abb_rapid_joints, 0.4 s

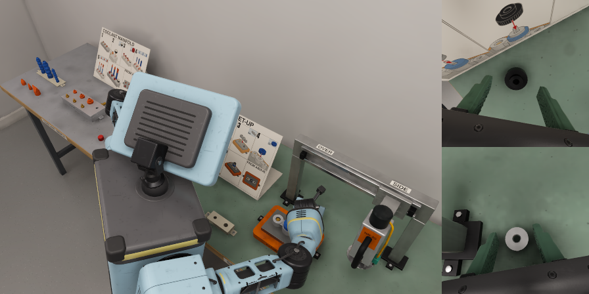R joints 84 1 -105 54 65 -31 -150, 617 81 17, 49 42 -76, 65 -76 0, 53. L joints 109 100 -123 134 -109 73 26, 234 432 64, 0 0 -100, -18 -98 0, 70. Torso joints 507. Base. Camera 13 -618 1248, 21 67 -71, 94 -33 -3
T_ROB_R: MoveAbsJ [84.1,0.8,-104.7,54.2,64.6,-31.1,-150.0], vmax, fine, tool0;
T_ROB_R: g_MoveTo 52.5;
T_ROB_L: MoveAbsJ [108.6,100.3,-123.0,133.8,-108.8,73.4,26.4], vmax, fine, tool0;
T_ROB_L: g_MoveTo 69.5;
Set_torso [507.0];
Set_base [0.0,0.0,0.0];

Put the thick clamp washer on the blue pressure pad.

T_ROB_R: MoveAbsJ [84.0,0.8,-104.7,54.1,64.5,-31.0,-149.9], vmax, fine, tool0;
T_ROB_R: g_MoveTo 12.5;
Set_base [-0.1,-0.1,0.0];
